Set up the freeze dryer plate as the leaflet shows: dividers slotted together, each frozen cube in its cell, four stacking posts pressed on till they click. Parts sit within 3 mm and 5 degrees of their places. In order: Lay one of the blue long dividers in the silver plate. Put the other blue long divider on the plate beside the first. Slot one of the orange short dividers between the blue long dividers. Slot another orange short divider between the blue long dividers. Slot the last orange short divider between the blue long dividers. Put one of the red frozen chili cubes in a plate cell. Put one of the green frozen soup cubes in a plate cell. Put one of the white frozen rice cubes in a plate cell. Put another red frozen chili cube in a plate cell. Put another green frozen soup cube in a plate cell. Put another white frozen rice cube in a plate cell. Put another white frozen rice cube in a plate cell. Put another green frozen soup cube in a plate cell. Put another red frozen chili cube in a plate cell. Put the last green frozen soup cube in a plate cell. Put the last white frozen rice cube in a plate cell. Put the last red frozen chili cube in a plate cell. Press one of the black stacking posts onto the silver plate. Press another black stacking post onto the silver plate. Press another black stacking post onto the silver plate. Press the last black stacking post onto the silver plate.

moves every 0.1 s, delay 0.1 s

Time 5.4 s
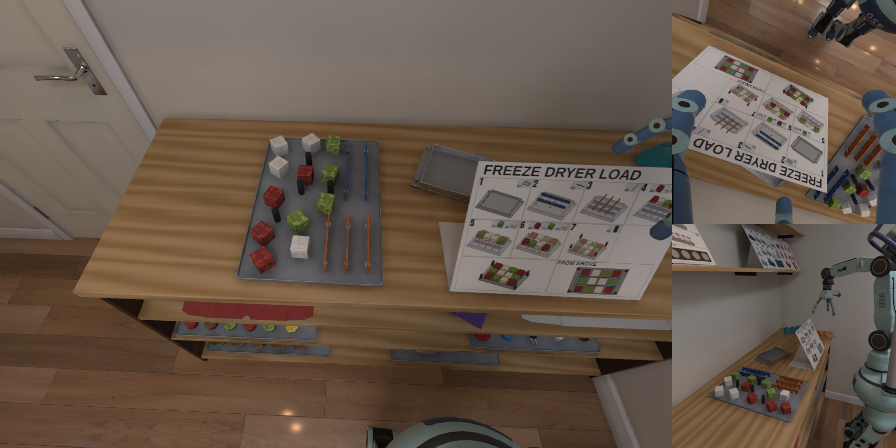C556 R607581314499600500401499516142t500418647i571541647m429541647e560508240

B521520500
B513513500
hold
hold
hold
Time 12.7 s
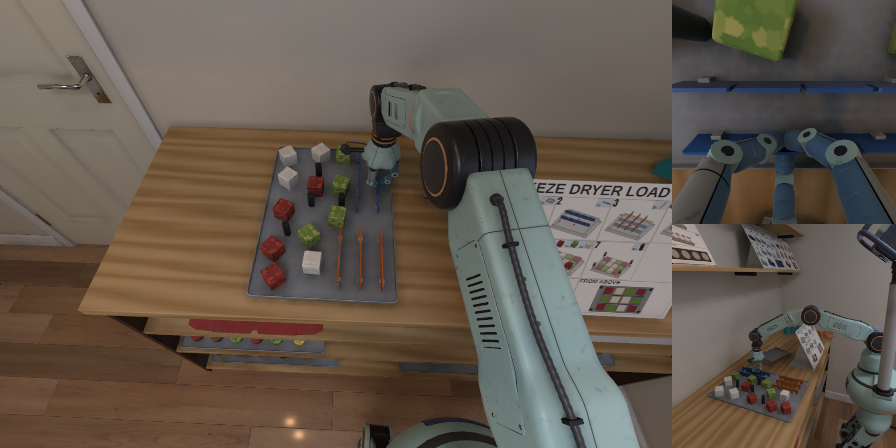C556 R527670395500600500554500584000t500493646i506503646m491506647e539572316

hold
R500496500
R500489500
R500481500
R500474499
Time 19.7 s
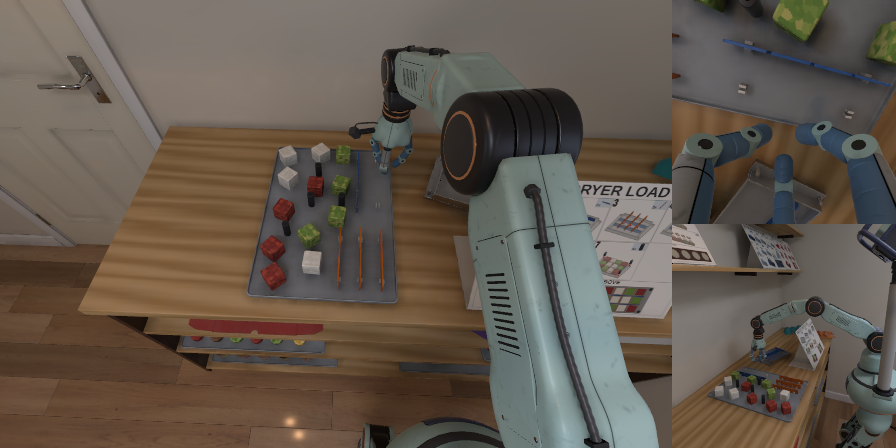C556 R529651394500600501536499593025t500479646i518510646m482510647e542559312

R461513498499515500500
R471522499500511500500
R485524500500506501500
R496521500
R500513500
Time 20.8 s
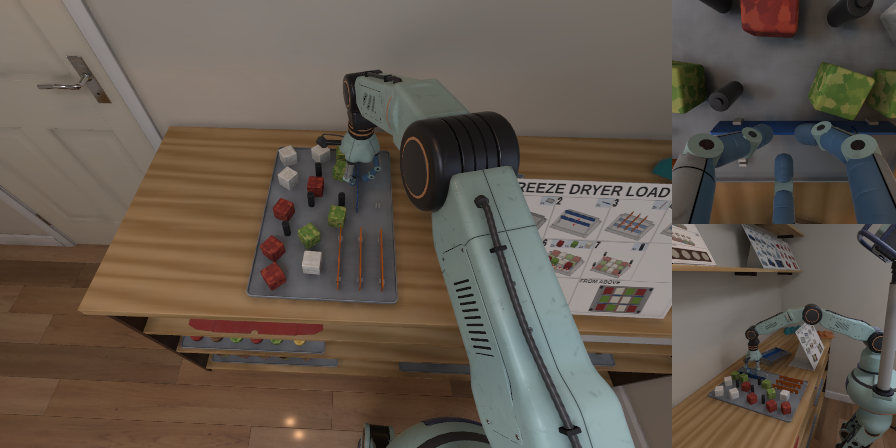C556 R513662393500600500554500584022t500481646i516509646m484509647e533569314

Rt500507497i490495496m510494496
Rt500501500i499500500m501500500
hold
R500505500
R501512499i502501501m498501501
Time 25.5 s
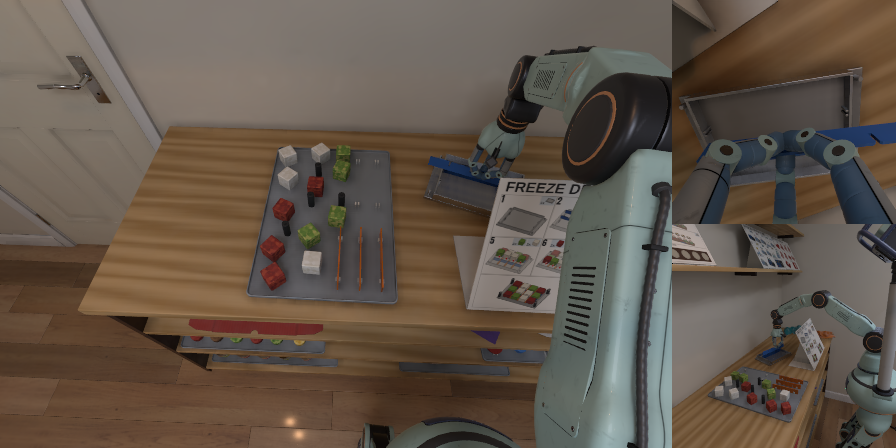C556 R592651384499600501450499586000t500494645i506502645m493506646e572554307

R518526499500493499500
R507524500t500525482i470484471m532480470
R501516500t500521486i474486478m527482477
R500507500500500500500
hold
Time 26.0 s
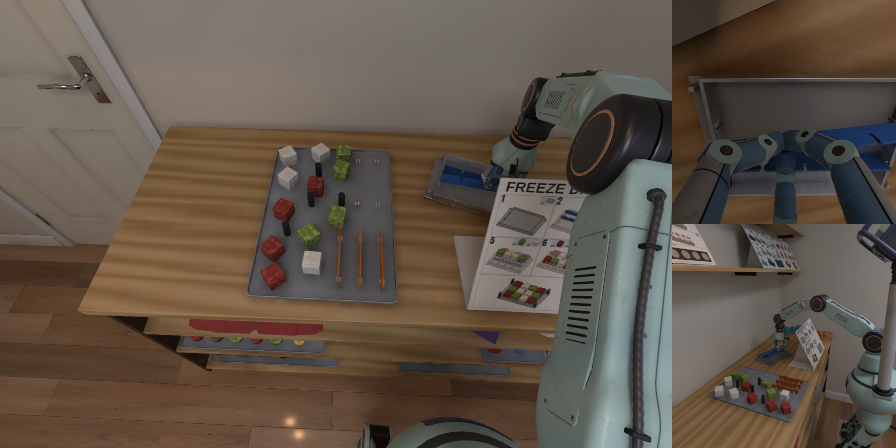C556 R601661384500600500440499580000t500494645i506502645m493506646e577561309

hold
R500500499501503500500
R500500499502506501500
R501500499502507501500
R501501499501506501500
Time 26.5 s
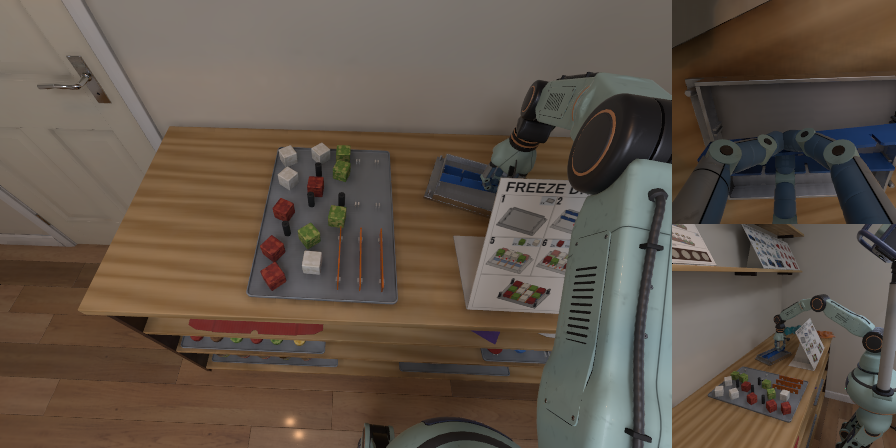C556 R601662383499600502443498582000t500494646i506502645m493506646e577560308

hold
hold
hold
R499503500501501500500
R499506500
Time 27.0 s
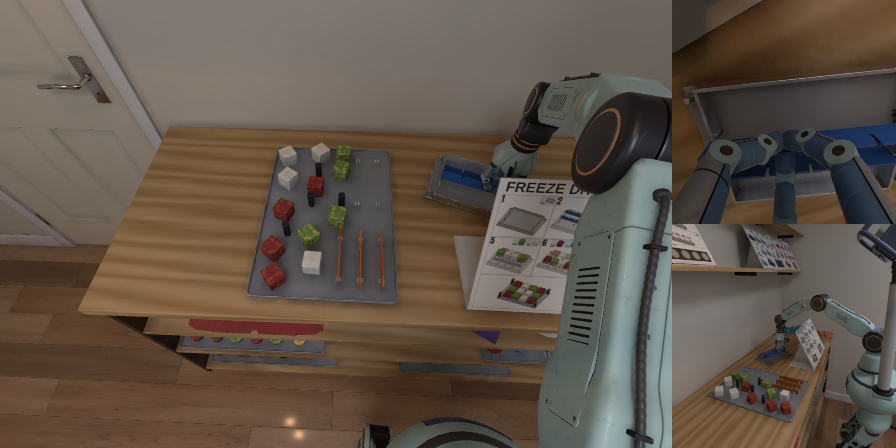C556 R601662383498600503448497585000t500494646i506502645m493506646e578559308

R500506500
R500506500
R500507500
R500508500
R500510500
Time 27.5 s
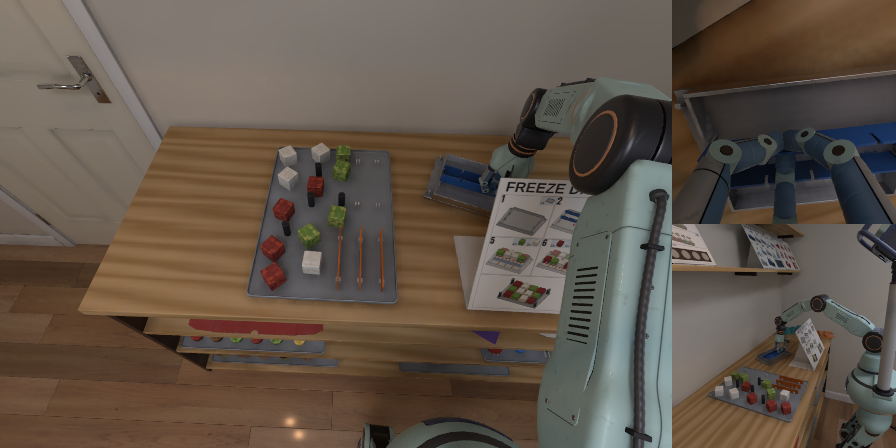C556 R601666383498600503448496586000t500494646i506502645m493506646e578561309

R500510500
hold
hold
R500500500
hold
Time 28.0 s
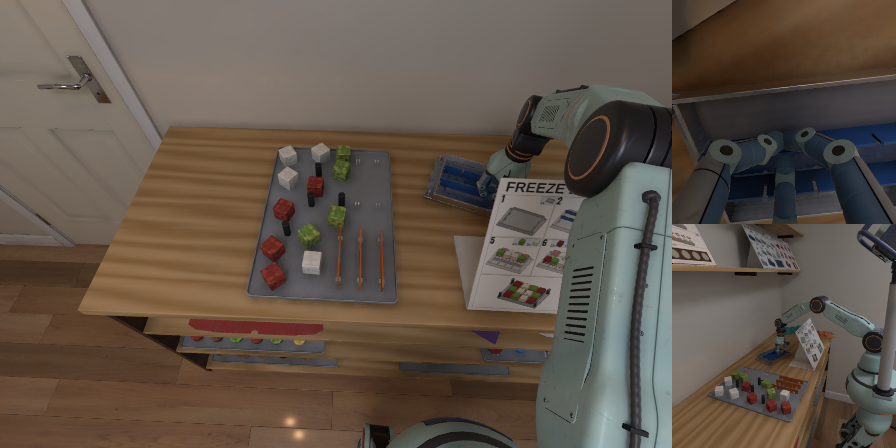C556 R601669383498600503448496586000t500494646i506502645m493506646e578563310

hold
Rt500517489i479489484m522486483
R500499500t500506497i492496496m508495496
R500496500t500499500i501500500m499500500
R500493500t500497500i503502500m497501500
R500486500t500496499i504503499m496502499
R500478500t500489500i509507500m490505499
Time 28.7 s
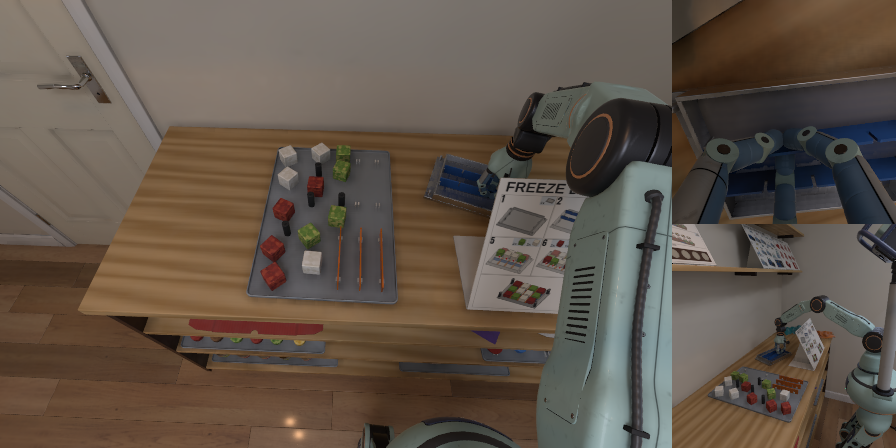C556 R601667383498600503448496586004t500491646i508503646m490507647e578562309

R500469499i510507501m490505500
R497466498500501500500t500492501m494503501
R482471492499506500500i504503501
R467479486499510500500m500499500
R457489482499513500500t500499500
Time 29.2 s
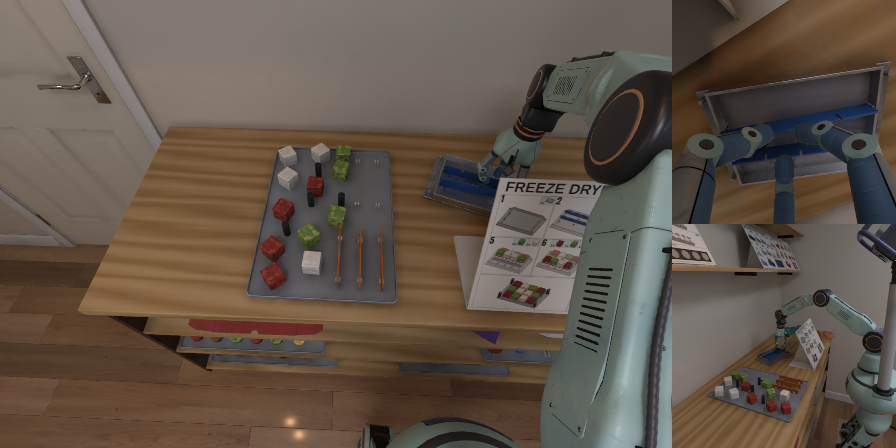C556 R596651381499600503454496589026t500480647i518510646m481511647e575552305

R452498479499515500500
R451502479499516501500
R451502479499516501500
R451501478499516501500
R451501478499515501500
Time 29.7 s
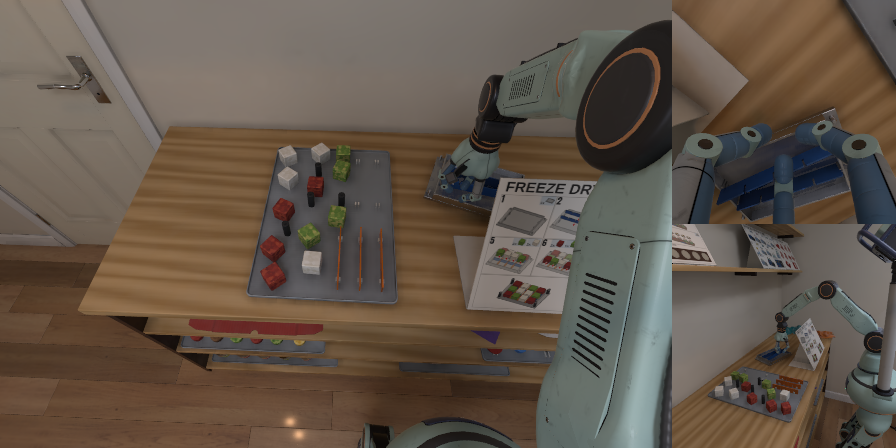C556 R570650370500600503481497598026t500479647i518510646m482510646e562538298

R451501478499515501500
R452501479500516501500
R452502479500516501500
R452502479499515501500
R451502479499516501500
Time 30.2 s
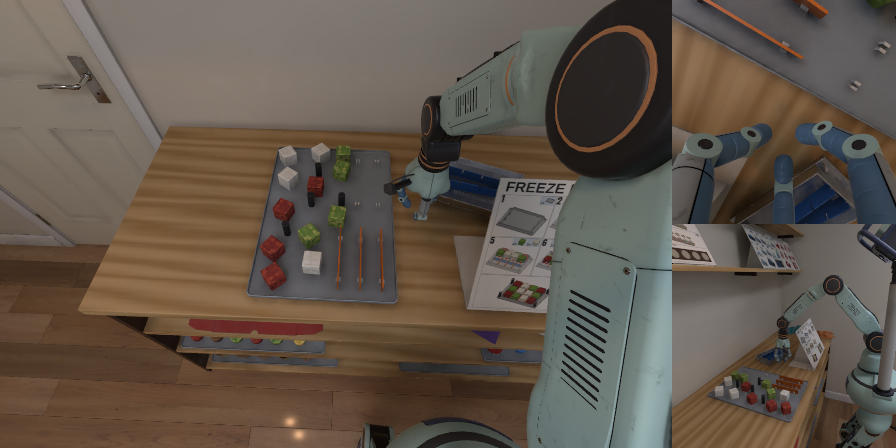C556 R542651358500600502511498599026t500479647i518510646m482510646e549531291

R451501479499516501500
R451501479499515501500
R451501478499515501500
R452501478499516501500
R453503479499516501500
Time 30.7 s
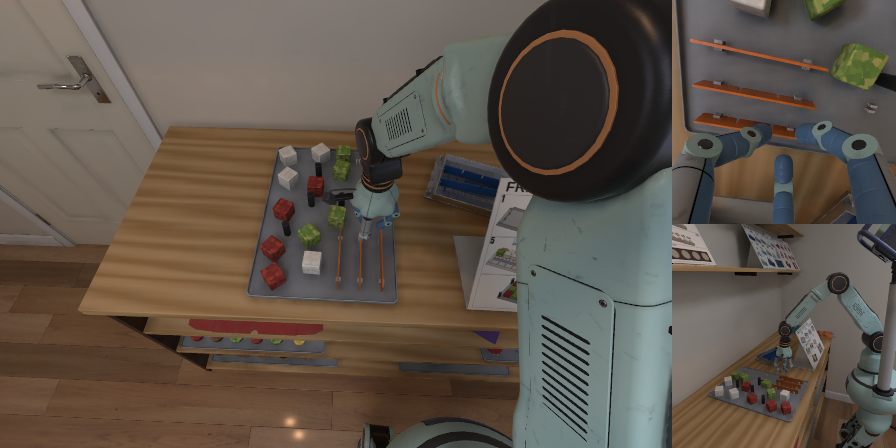C556 R516652346500600501540499592026t500479647i518510646m482510646e537528286

R460512483499513500500
R470520487500509500500
R484522494500505501500
R495520498
R501512500
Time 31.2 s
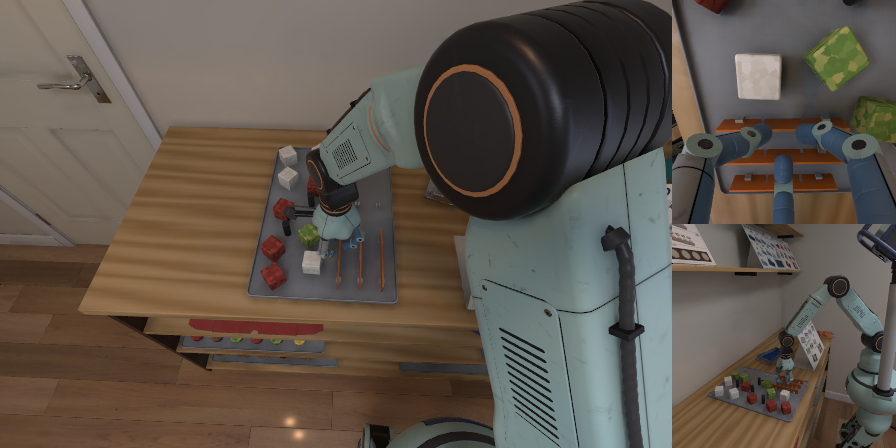C556 R500660339501600500556499583026t500479647i518510646m482510646e527532287

R501504500
hold
hold
R501508500t500505500i496498500m504498500
R502516500
R502518499499499500500t500505500i496498500
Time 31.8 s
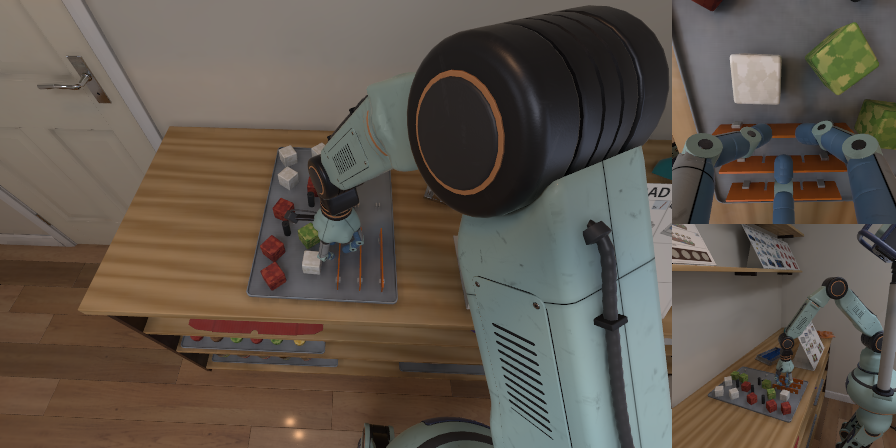C556 R500663339500600500556499583025t500480647i518510647m482510646e526534289

R502515499t500503499i496498499m503498499
R501509499t500510495i487493493m512493493
R500503500t500504498i495497498m504498498
Rt500507497i491495495m509495495
Rt500505498m507496497
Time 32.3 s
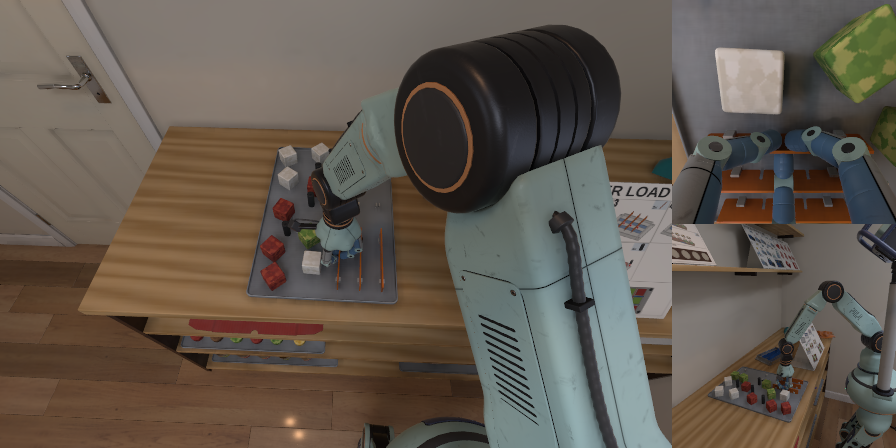C556 R501670339500600500555500584004t500490644i508504643m490505643e525537292

Rt500507496i491495494m511494494
Rt500516491i480490485m521488485
Rt500524482i471484472m531482471
hold
R500499500t500524482i471485472m531482470
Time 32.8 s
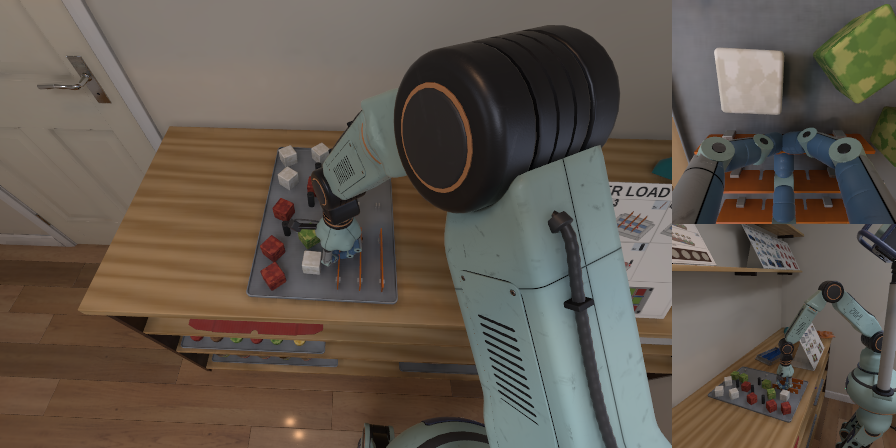C556 R501670339500600500555500584000t500493643i506502642m492505643e525537292

R500492500i471485473m531482471
R500484500
R500476500
R502470500
R511466504500501500500
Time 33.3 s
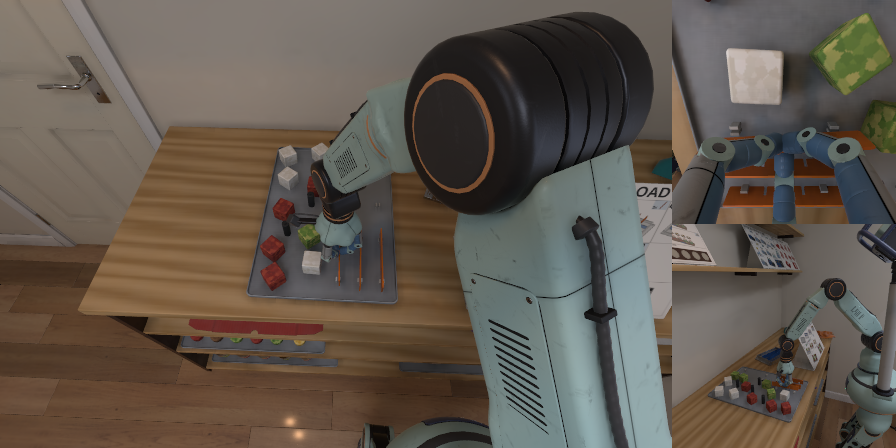C556 R500663339500600500555500584000t500493642i506501642m493505643e526534289

R521467510500502500500
R534480516500503500500
R544494520499504500500
R548500522499504500500
R548500523500504499500
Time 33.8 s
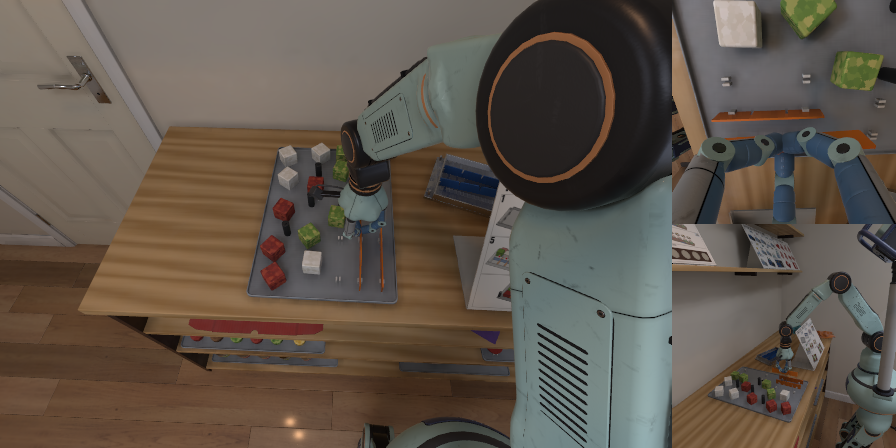C556 R515651345499600499559501581000t500493642i506501642m493505643e536528285

R548500522500504499500
R548500522501505500500
R549500522501505500500
R549500522500504499500
R549500523500504499500
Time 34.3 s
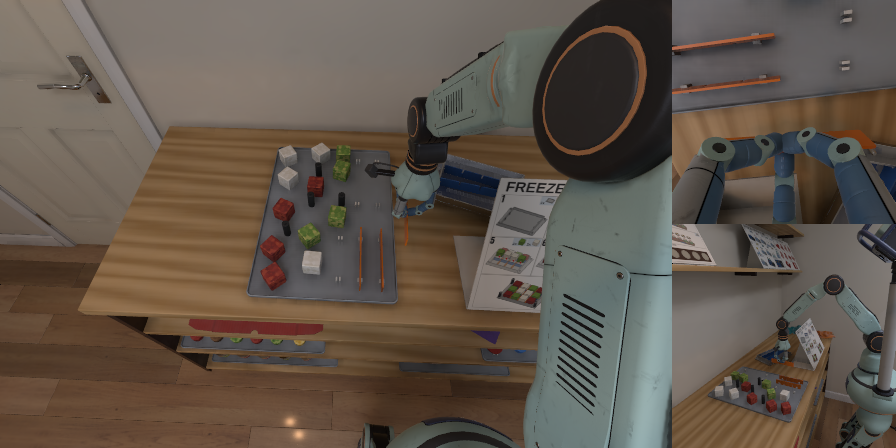C556 R541651357499600500565501576000t500493642i506501642m493505643e548531291

R548501522500504499500
R548500522501505499500
R548500522501505499500
R549500522500504500500
R548500522500504500500
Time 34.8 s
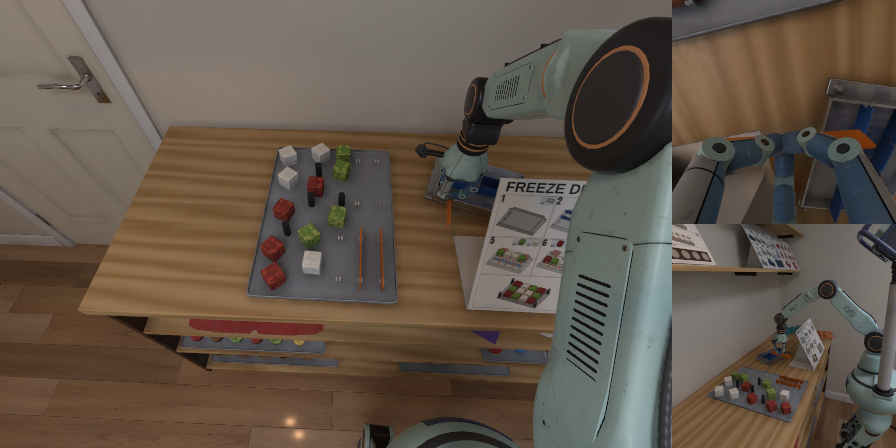C556 R568651370499600500571501570000t500493642i506501642m493505643e560539298

R548500522501505499500
R549500522501505499500
R548500522500504499500
R547502522500504499500
R541509519501504500500
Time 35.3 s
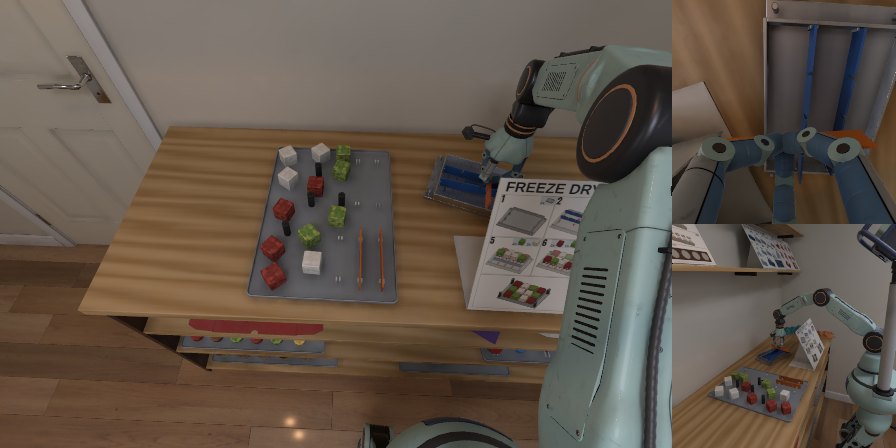C556 R595650382499600499577501564000t500493642i506501642m493505643e573552305

R532516515501503500500
R518520509
R505520503
R500512500
hold
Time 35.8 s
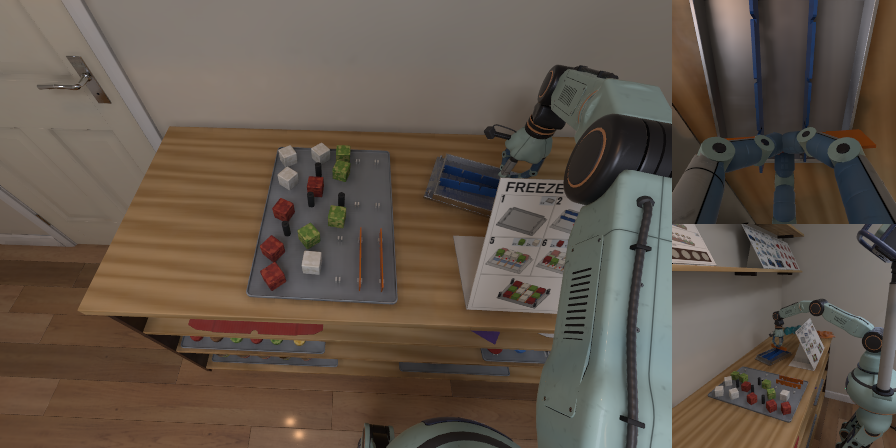C556 R609659388499600500580501561000t500493642i506501642m493505643e581568311

hold
hold
R498501499501504500500
R498501499502507500500
R499501500502505500500
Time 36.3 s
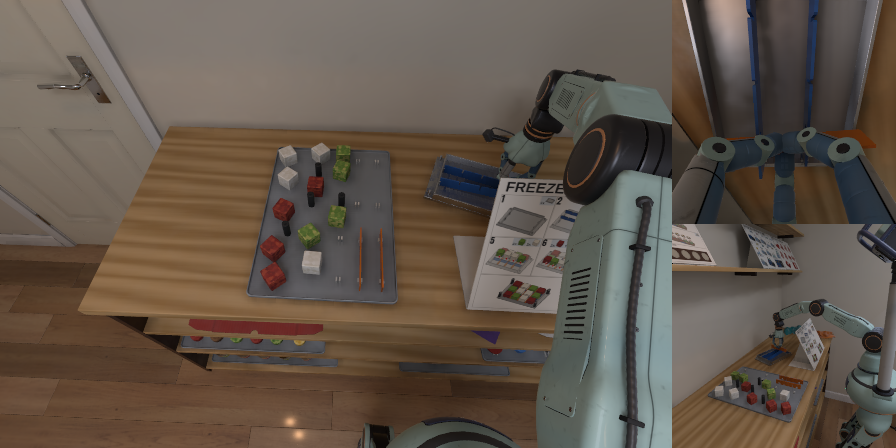C556 R609660388499600501581500559000t500493642i506501642m493505643e581567310

R499502500
R500504500
R500505500
R500505500
R500504500
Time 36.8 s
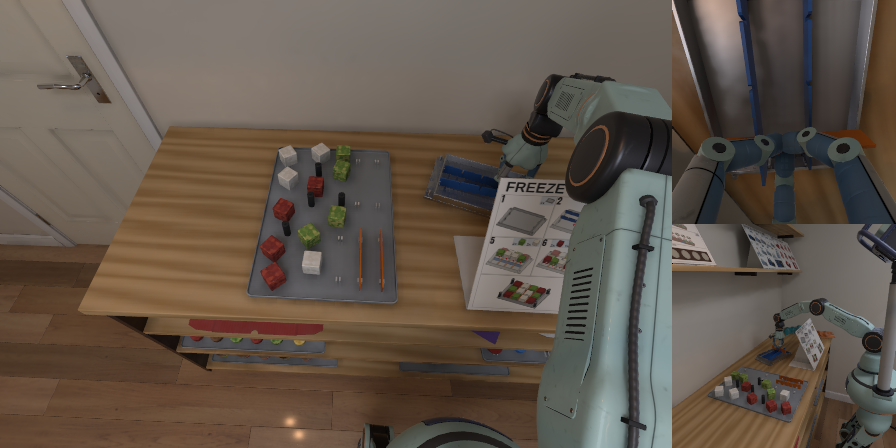C556 R609662388499600502583499555000t500493642i506501642m493505643e581567310

R499503500
R499502501
R498501501
hold
hold
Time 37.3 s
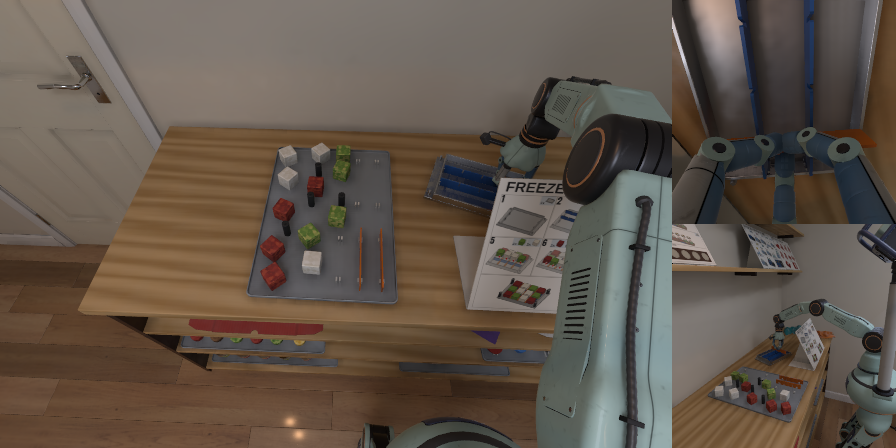C556 R608663388499600502583499555000t500493642i506501642m493505643e581568311

hold
hold
R502500499500500501500
R503500499500501502500
R503501499
R502502499
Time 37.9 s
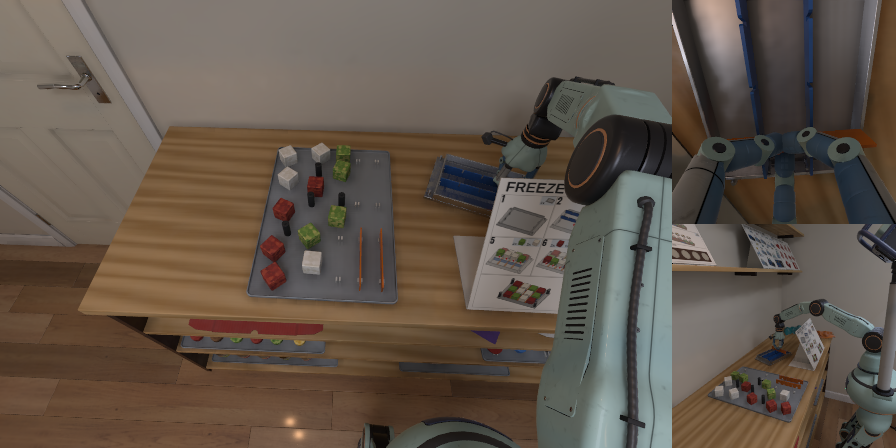C556 R609663388498600502584501554000t500493642i506501642m493505643e581568311

R500503500
R500503500
R500504500
R500505500
R500507500
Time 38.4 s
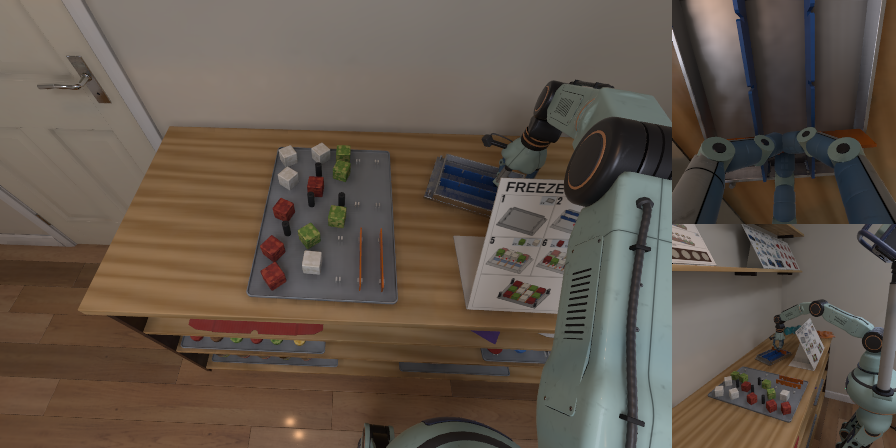C556 R609665388498600502584501554000t500493642i506501642m493505643e582569311

R500508500
R500508500
R500507500
hold
hold
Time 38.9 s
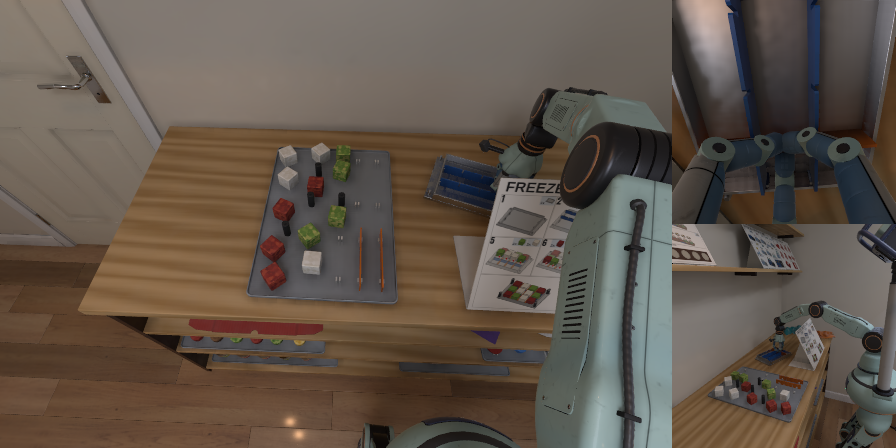C556 R609669388498600502584501554000t500493642i506501641m493505643e582571311

hold
Rt500513492i484492488m517490488
Rt500500501i499500500m501500500
Rt500498500i502501500m498501500
R500500500t500496500i503502500m497502500
Ri503502500m497501500
Rm498501500
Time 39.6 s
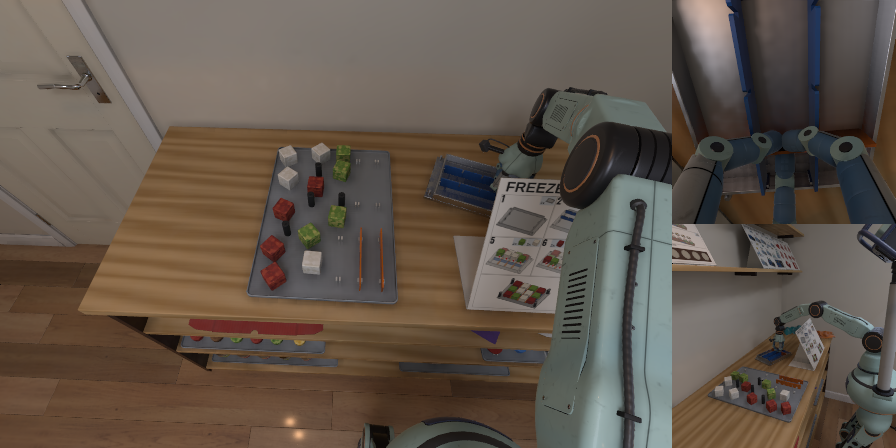C556 R609669388498600502584501554004t500490643i508502642m490507643e582571311

hold
hold
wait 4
R500498500
R500495500
R500490500
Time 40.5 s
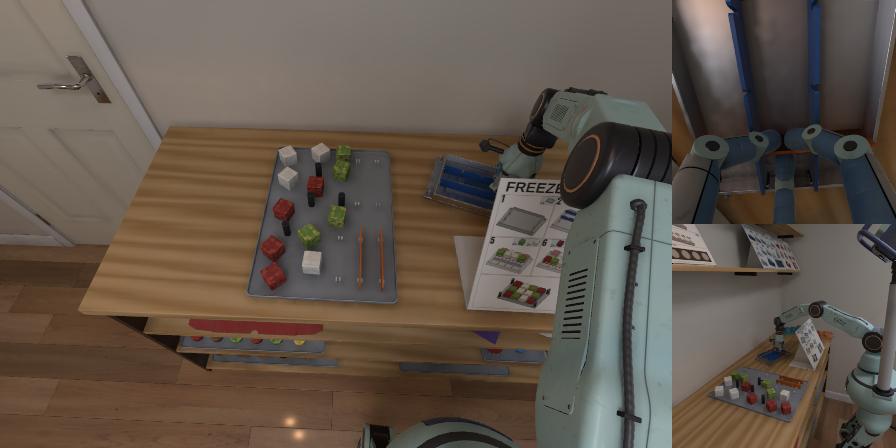C556 R609668388498600502584501554008t500488643i510503642m488507643e582571311

R500483500t500498501i502502501m499501501
R500474500t500494502i505504502m496502502
R499467499t500493502i506505503m495502502
R491467495500499500500t500494502i506505503m495502502
R476475486500496500500t500496502
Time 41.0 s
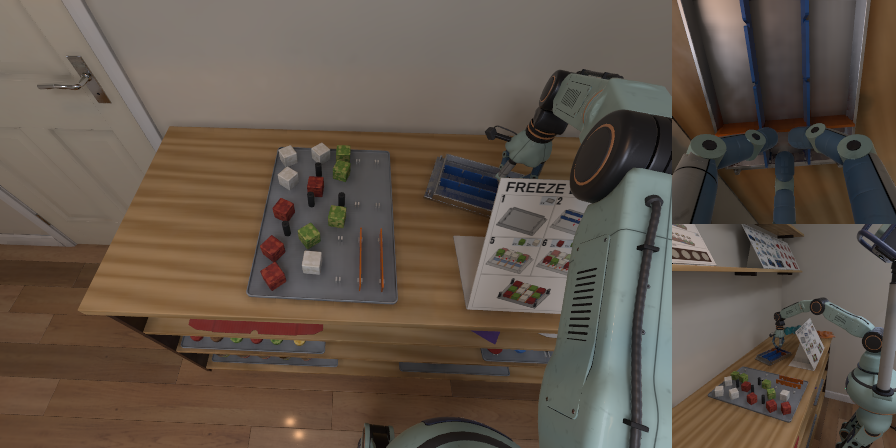C556 R609657388498600503584500554016t500484645i514507644m486509645e581565309

R464486478499495499500m498501501
R458494474499494499500
R455500473499494500500t500499500
R455502473499494500500
R455502472499493500500
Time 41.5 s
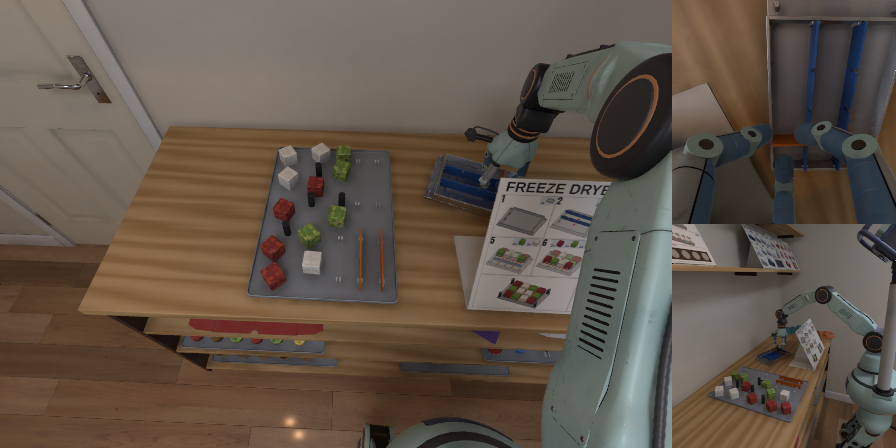C556 R590650376499600502579500562024t500480647i517510646m483510646e571545301

R455501472499493500500
R456501473499494501500
R456502473499494501500
R455502473499493500500
R455501473499493500500
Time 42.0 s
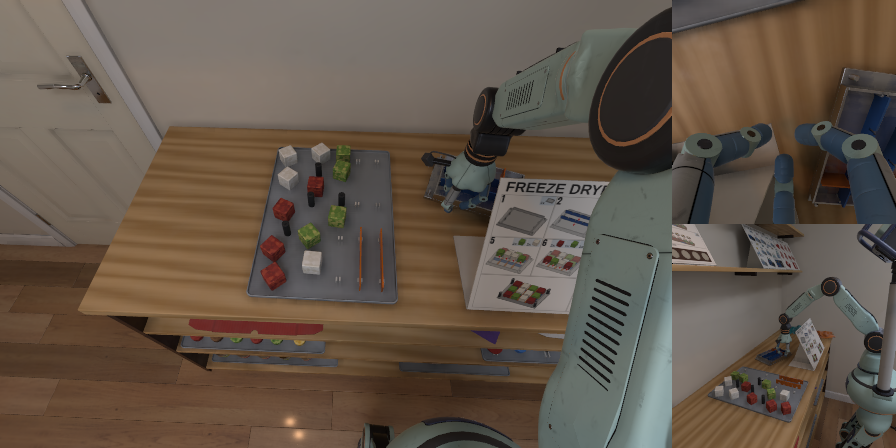C556 R565651361499600501570500571025t500479646i517510646m483510646e559533293

R455501473499494500500
R455502473499494500500
R455502473499494501500
R454502472499494501500
R460507475500494500500
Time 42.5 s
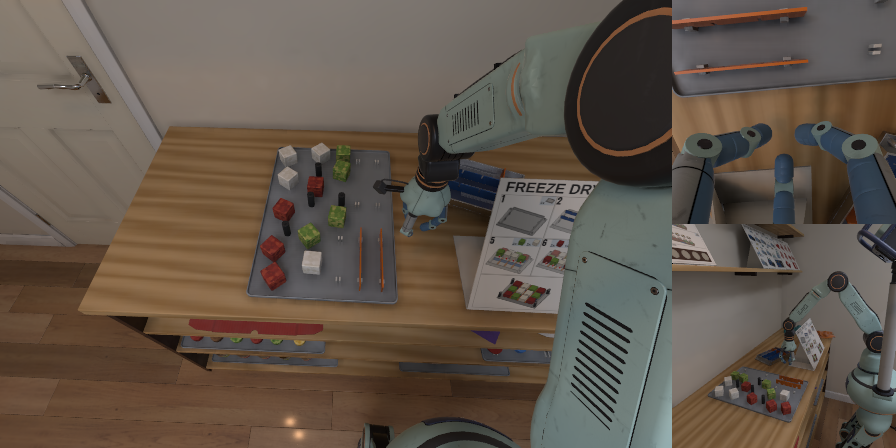C556 R540652346500600500561500579025t500479646i517510646m483510646e547526285

R468516481500495500500
R479521488499497501500
R491522495
R499517499
hold
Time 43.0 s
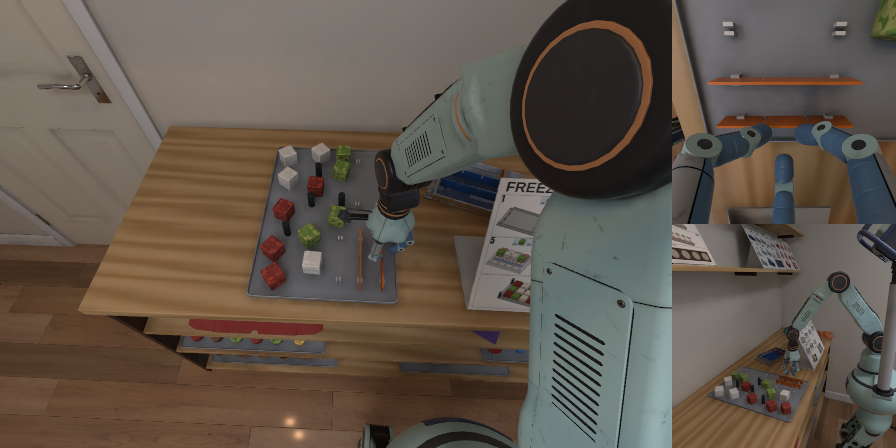C556 R526660337500600500555500584025t500479646i517510646m483510646e540528286

hold
hold
hold
R500508501t500504500i497498500m503498500
R499516501
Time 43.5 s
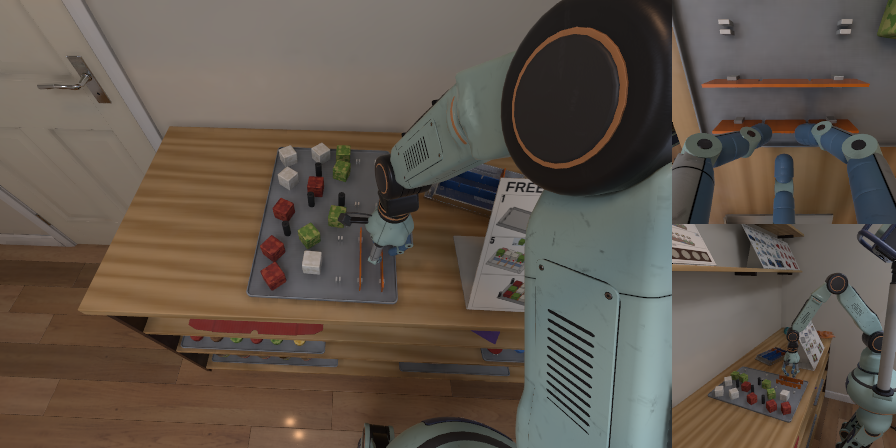C556 R526662337499600500555501583025t500479646i517510646m483510646e540529287

R499518501500500499500t500504500i496498500m504498500
R499514501t500503499i496498498m505497498
R499509501t500512494i485491491m515491491
Rt500505498i494497497m506497497
Rt500510495i488493493m512493493
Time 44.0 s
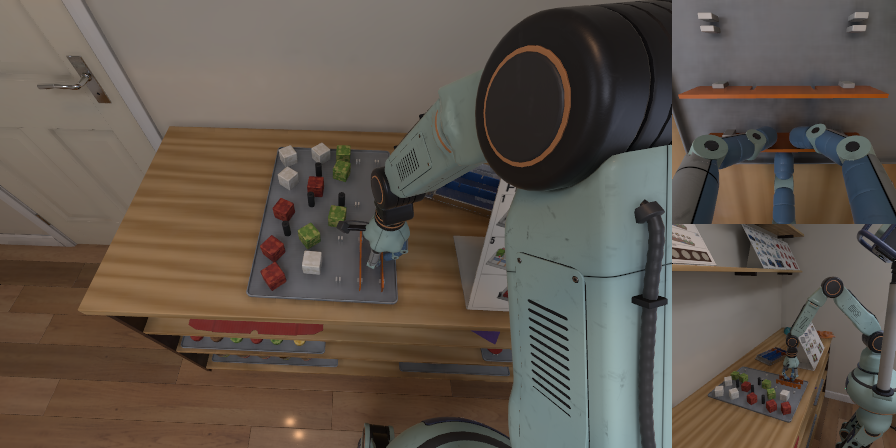C556 R525669337500600499555500583009t500486645i511506644m490506644e538533292

Rt500512494i485494491m517491489
Rt500514492i482492488m520488486
Rt500522485i474488478m529483473
Rt500522484i473487476m531482471
Rt500523483i472487475m532481469
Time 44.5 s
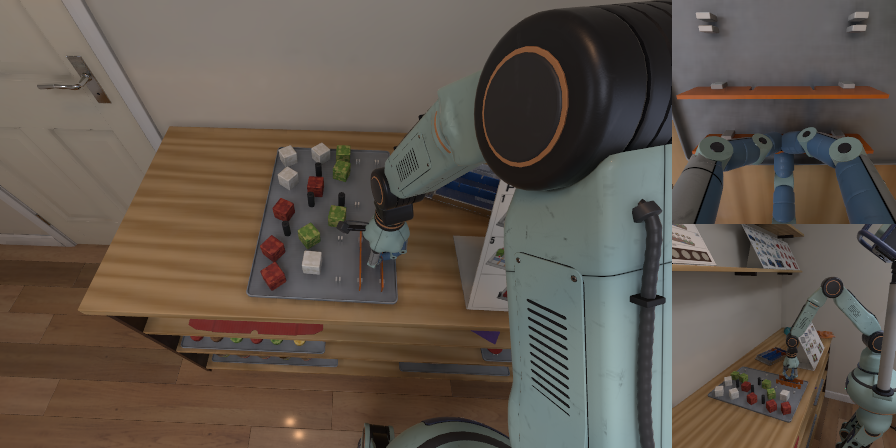C556 R525670337500600500555500583000t500492643i506501641m492504643e538533292

R500499500t500523484i472486474m531481470
R500492500
R500485499
R500477499
R501472501t500523483m531482471
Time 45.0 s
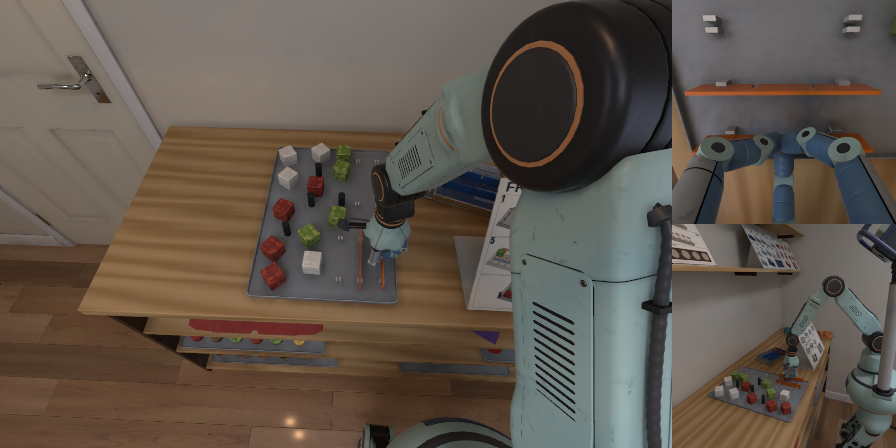C556 R525666337500600500555500583000t500492643i506500641m493504642e539531290

R507467506
R515466512500502500500
R527477521500504500500
R536493528500505500500
R540500532500505500500
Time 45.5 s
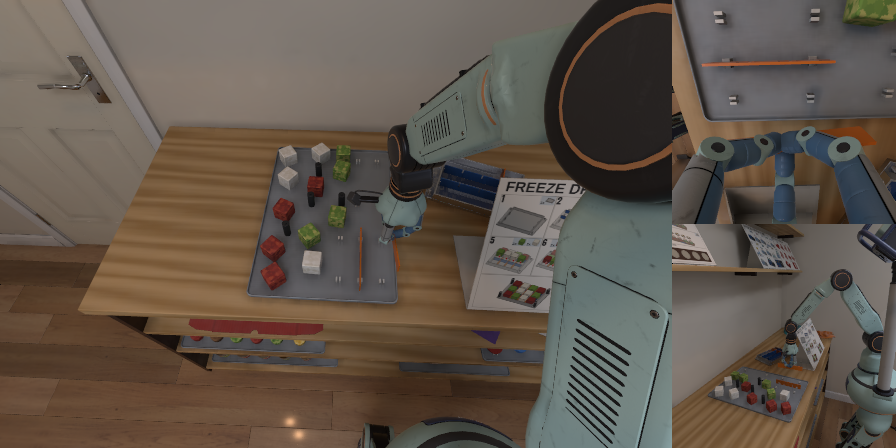C556 R532650343500600500558500582000t500492642i506500641m493505642e544525283

R540501533500505499500
R541500532500506499500
R540500531500506499500
R540500531500505499500
R539501531501505500500
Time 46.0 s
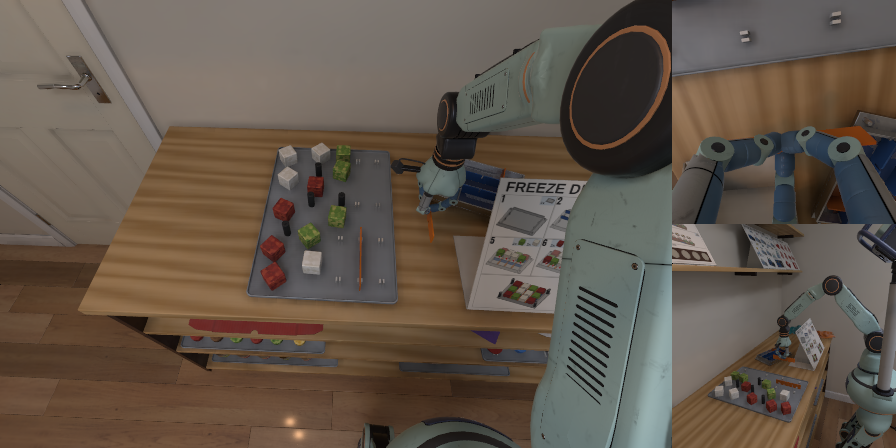C556 R554650360500600499566500575000t500492642i506500641m493505642e554533293

R540500532501506500500
R540500531500506499500
R540500532500506499500
R540500532501505500500
R541500532501505500500
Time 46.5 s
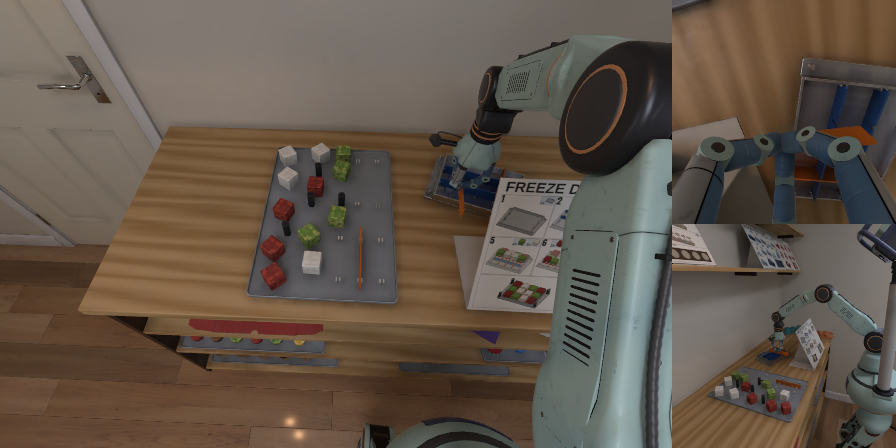C556 R576650378500600499574501568000t500492642i506500641m493505642e564545303

R539502530500506499500
R533510527501505499500
R524517520501503500500
R514520511
R504519504501501499500
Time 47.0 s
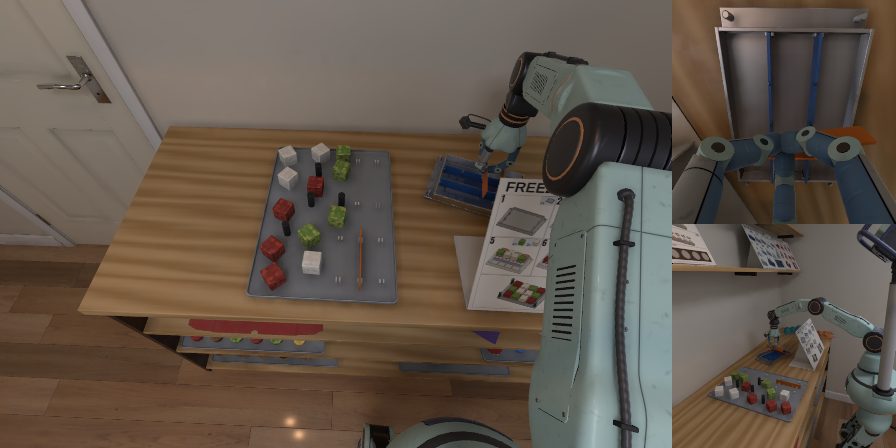C556 R595654392499600499579501561000t500492642i506500641m494505642e574567312

R500512501
hold
hold
hold
R500500500500504501500
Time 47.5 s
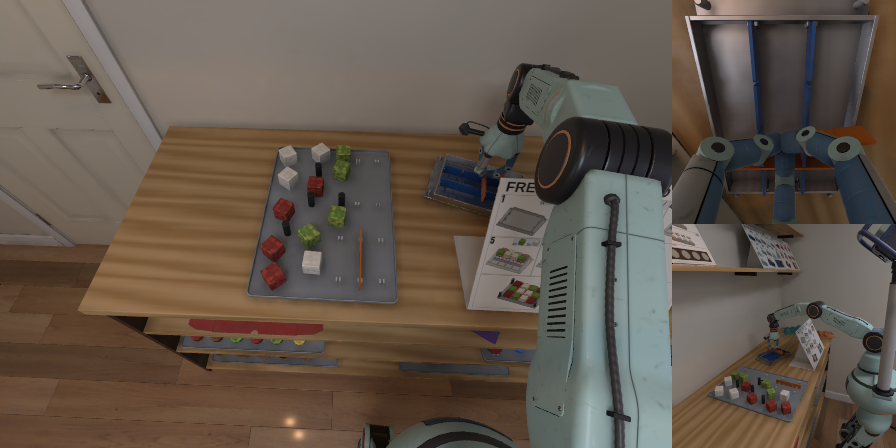C556 R597660394500600500580500560000t500492642i506500641m494505642e575570314

R500500499500507502500
R501500499500508502500
R501500499500507501500
R500500500500504501500
hold
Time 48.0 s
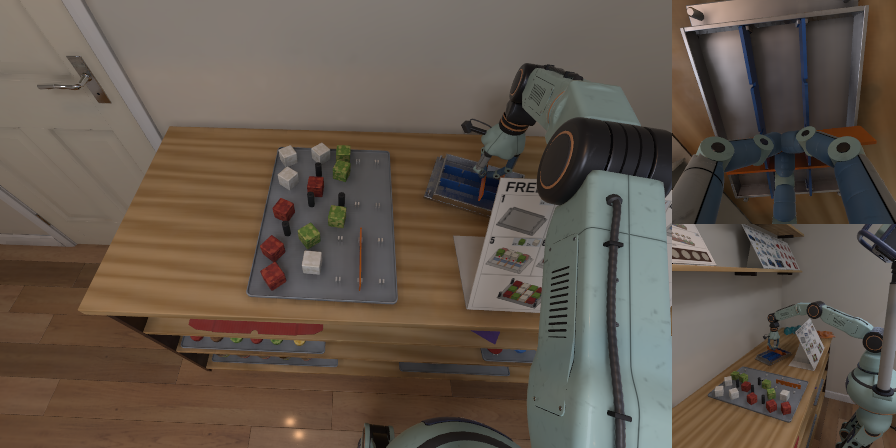C556 R597660393498600500586502551000t500492642i506500641m494505642e575571314

hold
hold
R501502500499501500500
R502504500
R502507500
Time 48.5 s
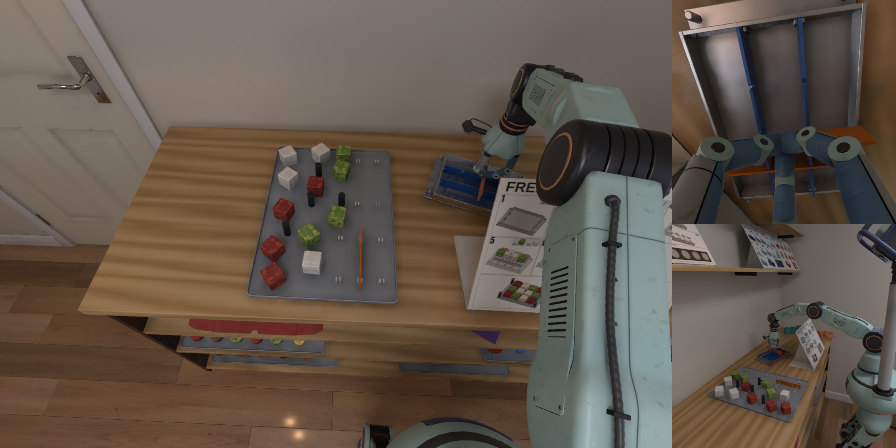C556 R597660393497600499587503550000t500492642i506500641m494505642e576571314

R501507500
R500507500
R500507500
R500509500
R500511500
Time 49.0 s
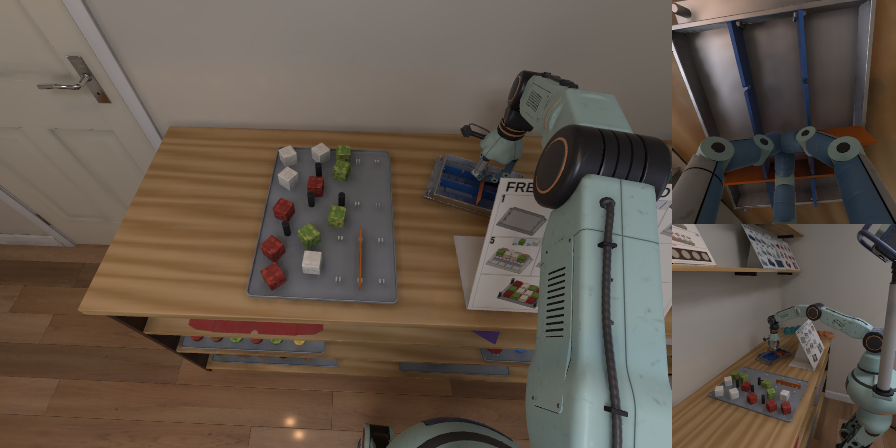C556 R597664393497600499587503549000t500492642i506500641m494505642e576574314

R500511500
R500510500
R500507500
hold
Ri471487474
